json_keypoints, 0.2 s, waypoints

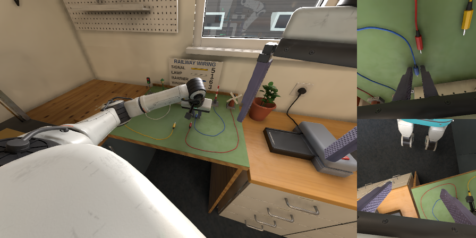R 372 9 279, 0 0 -100, 0 100 0, 128. L 591 313 17, 46 20 -87, -40 92 0, 22. Camera 134 55 439, 57 49 -66, 65 -76 0
{"right": {"points": [372.1, 8.5, 399.3, 372.2, -65.4, 279.3, 372.1, 82.6, 279.4]}, "left": {"points": [536.2, 288.9, 120.4, 583.1, 331.7, 16.5, 599.6, 293.7, 16.6]}}

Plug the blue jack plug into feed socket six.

{"left": {"points": [536.1, 289.0, 120.4, 587.3, 321.9, 16.6, 595.3, 303.6, 16.6]}}
